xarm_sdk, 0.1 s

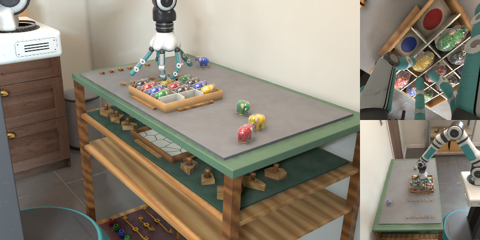R 501 -159 78, 0 0 -100, -16 -99 0, 34, tips 0 -25 146, 112 -37 130, 15 21 146, -15 20 147, -109 -35 133. Base. Camera -307 -1413 522, 53 76 -38, 82 -57 0
arm.set_servo_cartesian([501.4, -158.8, 78.0, 179.9, -0.3, -8.9])
arm.set_gripper_position(185)
arm.move_thumb(0.0, -25.1, 146.3)
arm.move_index(112.3, -36.6, 129.6)
arm.move_middle(14.7, 20.5, 146.3)
arm.move_ring(-14.9, 20.4, 146.7)
arm.move_little(-109.1, -35.5, 132.6)
base.move(0.0, 0.0, 0.0)

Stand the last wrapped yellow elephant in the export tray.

arm.set_servo_cartesian([502.3, -166.8, 81.7, 179.9, -0.3, -8.9])
arm.set_gripper_position(209)
arm.move_thumb(0.0, -28.1, 146.3)
arm.move_index(111.6, -36.3, 130.0)
arm.move_middle(16.2, 23.0, 146.3)
arm.move_ring(-16.4, 22.9, 146.7)
arm.move_little(-110.9, -36.4, 130.8)
base.move(0.0, -0.1, 0.0)
